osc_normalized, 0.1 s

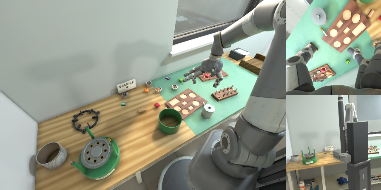R 331 -376 204, 2 1 -100, 91 41 2, 102, tips 0 -68 177, 30 124 157, 0 57 178, -30 124 157. Camera 184 353 767, 48 -50 -72, -74 -67 -4

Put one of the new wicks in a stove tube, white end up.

[-0.007, 0.000, -0.017, 0.006, -0.015, -0.116, -0.10, 0.000, 0.018, -0.006, 0.000, 0.000, 0.000, 0.000, -0.027, -0.013, 0.000, 0.000, 0.000]
